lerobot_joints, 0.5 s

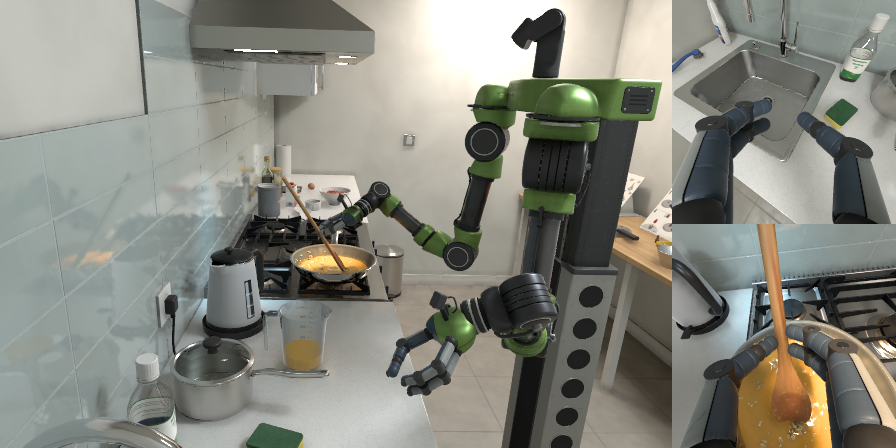R joints 28 1 123 60 -89 59, 581 -312 196, 85 -1 -53, -1 -100 0, 8, tips 0 -15 145, 12 10 146, -12 11 146. L joints 63 4 126 62 -98 58, 441 568 236, 75 44 -50, 46 -88 -9, 28, tips 0 23 145, 12 -22 147, -12 -22 146. Torso joints 700. Base. Camera 574 1223 685, -2 -96 -29, -100 2 3
{"right_j1.pos": 27.5, "right_j2.pos": 0.7, "right_j3.pos": 122.8, "right_j4.pos": 60.2, "right_j5.pos": -89.1, "right_j6.pos": 59.2, "right_grip.pos": 6, "right_thumb_x.pos": 0.0, "right_thumb_y.pos": -14.9, "right_thumb_z.pos": 144.9, "right_index_x.pos": 11.5, "right_index_y.pos": 10.0, "right_index_z.pos": 146.3, "right_middle_x.pos": -11.5, "right_middle_y.pos": 10.6, "right_middle_z.pos": 145.8, "left_j1.pos": 62.7, "left_j2.pos": 4.2, "left_j3.pos": 126.5, "left_j4.pos": 62.2, "left_j5.pos": -98.1, "left_j6.pos": 57.7, "left_grip.pos": 22, "left_thumb_x.pos": 0.0, "left_thumb_y.pos": 23.4, "left_thumb_z.pos": 145.4, "left_index_x.pos": 11.5, "left_index_y.pos": -21.6, "left_index_z.pos": 146.6, "left_middle_x.pos": -11.5, "left_middle_y.pos": -22.3, "left_middle_z.pos": 146.4, "t1.pos": 700.0, "forward.pos": 0.0, "left.pos": 0.0, "turn_left.pos": 0.0}

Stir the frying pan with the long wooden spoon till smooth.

{"right_j1.pos": 30.4, "right_j2.pos": 8.7, "right_j3.pos": 112.9, "right_j4.pos": 61.9, "right_j5.pos": -90.5, "right_j6.pos": 56.4, "right_grip.pos": 0, "right_thumb_x.pos": 0.0, "right_thumb_y.pos": 2.8, "right_thumb_z.pos": 137.3, "right_index_x.pos": 11.5, "right_index_y.pos": -6.1, "right_index_z.pos": 139.0, "right_middle_x.pos": -11.5, "right_middle_y.pos": -5.5, "right_middle_z.pos": 138.3, "left_j1.pos": 62.6, "left_j2.pos": 4.3, "left_j3.pos": 126.3, "left_j4.pos": 62.1, "left_j5.pos": -98.0, "left_j6.pos": 57.6, "left_grip.pos": 22, "left_thumb_x.pos": 0.0, "left_thumb_y.pos": 23.4, "left_thumb_z.pos": 145.4, "left_index_x.pos": 11.5, "left_index_y.pos": -21.5, "left_index_z.pos": 146.7, "left_middle_x.pos": -11.5, "left_middle_y.pos": -22.4, "left_middle_z.pos": 146.3, "t1.pos": 700.0, "forward.pos": 0.1, "left.pos": -0.2, "turn_left.pos": 0.0}
